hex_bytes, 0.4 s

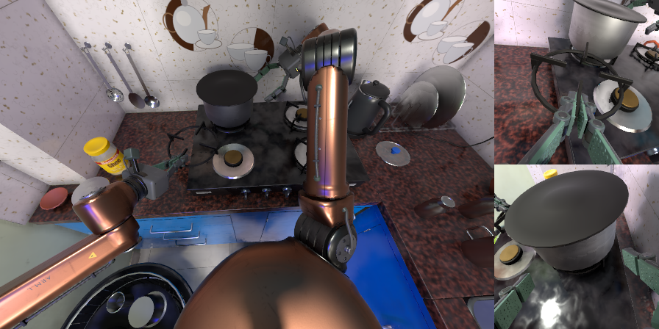R 53 443 664, -76 61 -21, -26 0 96, 138. L -219 487 346, 29 50 82, 94 0 -34, 4. Camera 668, 0 83 55, 100 0 0

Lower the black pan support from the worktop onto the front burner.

800800800800800800000865C358ED7D580680EFFF
